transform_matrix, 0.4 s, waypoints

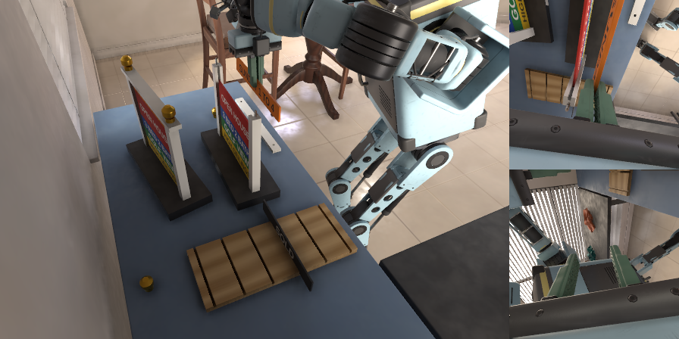R 420 -41 346, -42 82 -40, 26 -31 -91, 44. L 467 156 325, -2 9 -100, -96 -28 0, 4. Base. Camera 564 902 761, -9 -71 -70, -99 12 0
right matrix: 0.871 0.261 -0.417 0.420 0.485 -0.313 0.817 -0.041 0.083 -0.913 -0.399 0.346; gripper: 0.044
left matrix: 0.274 -0.961 -0.024 0.467 -0.957 -0.275 0.089 0.156 -0.092 -0.001 -0.996 0.325; gripper: 0.004
base: 0.000 0.000 0.000

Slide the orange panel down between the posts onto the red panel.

right matrix: 0.871 0.262 -0.417 0.420 0.485 -0.312 0.817 -0.041 0.083 -0.913 -0.399 0.345
left matrix: 0.282 -0.959 -0.025 0.515 -0.955 -0.284 0.089 0.109 -0.092 -0.001 -0.996 0.341; gripper: 0.000
